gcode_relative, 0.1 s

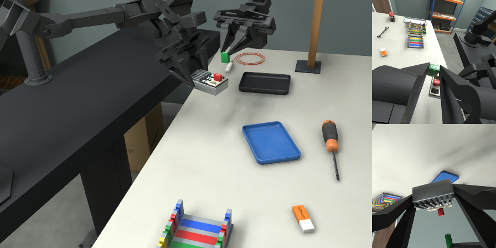R 375 21 140, 63 -13 -77, 18 98 -2, 54. L 453 21 225, -9 -87 -48, -99 12 -3, 17. Camera 793 -754 581, -43 72 -55, 88 48 -6

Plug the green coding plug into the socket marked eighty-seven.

T1 G91 G1 X-0.3 Y0.8 Z0.5 A0.0 B-0.1 C0.6 S49.6
T2 G91 G1 X-6.0 Y-5.0 Z-2.6 A0.0 B0.4 C-0.1 S12.3
